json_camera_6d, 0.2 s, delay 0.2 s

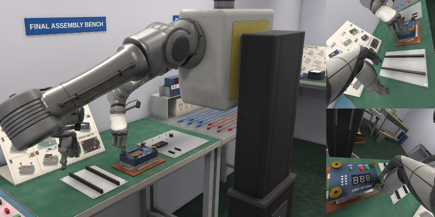R -162 169 1354, 0 96 29, 10 28 -95, 6, tips 16 34 134, 17 66 135, 7 47 71, -11 45 62. L -329 180 1172, 0 96 28, -3 28 -96, 84, tips 11 -1 133, 26 -101 135, 7 -101 135, -11 -43 71. Base. Camera 1418, 0 -96 -28
{"right": {"position": [-0.162, 0.169, 1.354], "rotation": [0.995, -0.033, 0.097, 0.102, 0.284, -0.953], "gripper": 0.006, "thumb": [0.016, 0.034, 0.134], "index": [0.017, 0.066, 0.135], "middle": [0.007, 0.047, 0.071], "ring": [-0.011, 0.045, 0.062]}, "left": {"position": [-0.329, 0.180, 1.172], "rotation": [1.000, 0.007, -0.028, -0.029, 0.285, -0.958], "gripper": 0.084, "thumb": [0.011, -0.001, 0.133], "index": [0.026, -0.101, 0.135], "middle": [0.007, -0.101, 0.135], "ring": [-0.011, -0.043, 0.071]}, "base": [0.000, 0.000, 0.000]}

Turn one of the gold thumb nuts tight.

{"right": {"position": [-0.162, 0.168, 1.353], "rotation": [0.683, -0.209, 0.699, 0.730, 0.194, -0.655], "gripper": 0.009, "thumb": [0.016, 0.032, 0.134], "index": [0.017, 0.067, 0.135], "middle": [0.007, 0.047, 0.072], "ring": [-0.011, 0.045, 0.062]}, "left": {"position": [-0.329, 0.181, 1.172], "rotation": [1.000, 0.007, -0.028, -0.029, 0.284, -0.958], "gripper": 0.084, "thumb": [0.011, -0.001, 0.133], "index": [0.026, -0.101, 0.135], "middle": [0.007, -0.101, 0.135], "ring": [-0.011, -0.043, 0.072]}, "base": [0.000, 0.000, 0.000]}
